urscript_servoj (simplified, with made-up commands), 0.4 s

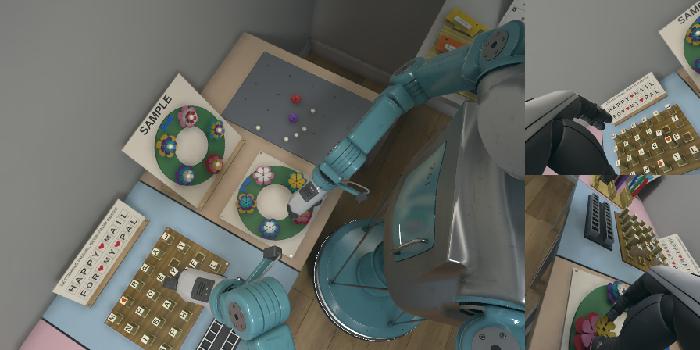R joints 22 24 -61 114 14 -66 22, 336 -6 49, 0 0 -100, 70 71 0, 11, tips 15 28 124, 15 65 125, 6 43 70. L joints 64 57 -51 124 52 -89 55, 473 250 303, 0 0 -100, -100 0 0, 96, tips 15 12 123, 21 -106 124, 4 -106 125. Torso joints 391. Base. Camera 344 286 1092, 11 -33 -94, -97 -25 -2
right: servoj([0.3823, 0.4147, -1.0619, 1.9921, 0.2526, -1.1533, 0.3836])
right: rq_move(226)
right: set_thumb([0.015, 0.028, 0.124])
right: set_index([0.015, 0.065, 0.125])
right: set_middle([0.006, 0.043, 0.070])
left: servoj([1.1145, 0.9869, -0.8884, 2.1591, 0.9054, -1.5620, 0.9603])
left: rq_move(0)
left: set_thumb([0.015, 0.012, 0.123])
left: set_index([0.021, -0.106, 0.124])
left: set_middle([0.004, -0.106, 0.125])
set_torso([0.391])
set_base([0.000, 0.000, 0.0000])

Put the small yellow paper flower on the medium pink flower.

right: servoj([0.3756, 0.4132, -1.0649, 1.9695, 0.2465, -1.1300, 0.3798])
right: rq_move(235)
right: set_thumb([0.015, 0.031, 0.123])
right: set_index([0.015, 0.064, 0.125])
right: set_middle([0.006, 0.043, 0.071])
